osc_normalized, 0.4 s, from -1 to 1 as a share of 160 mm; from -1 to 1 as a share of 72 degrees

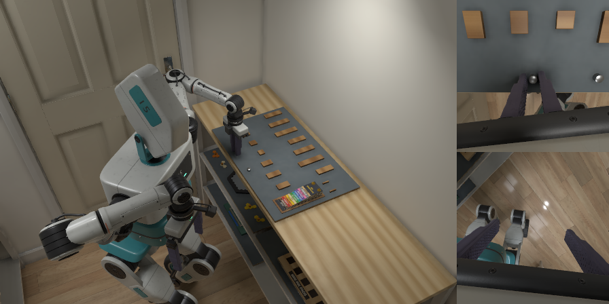R 297 -224 249, 0 0 -100, 0 -100 0, 128. L 172 446 27, 0 0 -100, 83 -56 0, 23. Base. Camera 726 -838 1308, -31 67 -68, 92 39 -3

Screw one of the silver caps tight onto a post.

[0.000, 0.000, 0.000, 0.000, 0.000, 0.000, -1.00, 0.000, -0.002, -0.004, 0.000, 0.000, 0.000, 0.85, 0.000, 0.000, 0.000]
